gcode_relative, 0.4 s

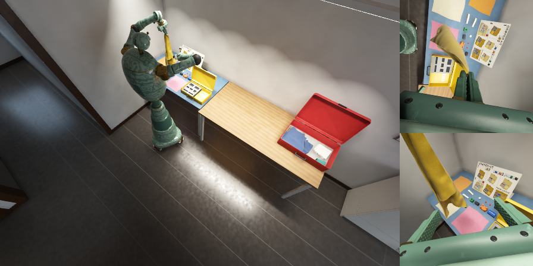R 468 -18 556, 55 66 -51, 76 -65 0, 110. L 516 187 720, 34 -2 -94, 94 0 34, 3. Base. Camera -787 -1224 1720, 42 30 -86, 59 -80 1

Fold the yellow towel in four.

T2 G91 G1 X-0.3 Y-0.3 Z0.2 A0.0 B0.0 C0.0 S1.0
M100 (base) 1.0 -38.2 0.1
